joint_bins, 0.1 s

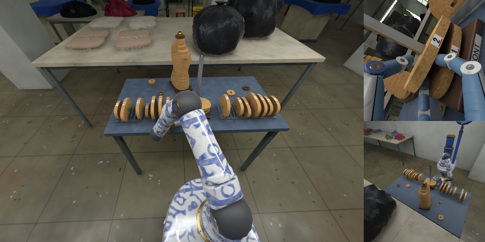R joints -14 56 18 104 70 -101 158, 609 23 75, 63 -77 4, 6 -1 -100, 39, tips 0 -28 147, 24 14 147, -24 13 147. Torso joints 342. Base. Head -7 49. Camera 18 142 644, 66 -8 -75, -12 -99 0

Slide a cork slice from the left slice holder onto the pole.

127 128 129 130 130 126 130 70 128 128 128 128 128 128 128 128 128 128 128 128 128 128 128
